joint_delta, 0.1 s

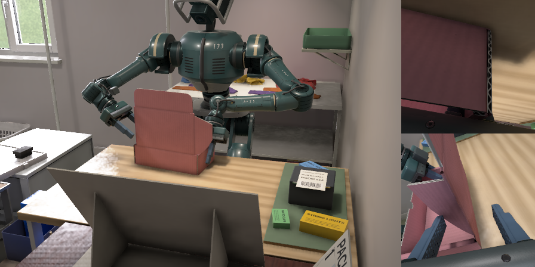R joints 55 40 -46 83 -74 71 -55, 544 -121 135, 9 82 -57, 99 -13 -3, 70. L joints 65 39 -86 115 33 -75 74, 495 112 28, 59 -7 -81, 12 99 0, 9. Torso joints 299. Base. Camera 1736 482 594, -90 -28 -34, -29 96 -2

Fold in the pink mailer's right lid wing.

R501499499499499499501499 L496504493501481511496491 B500500500
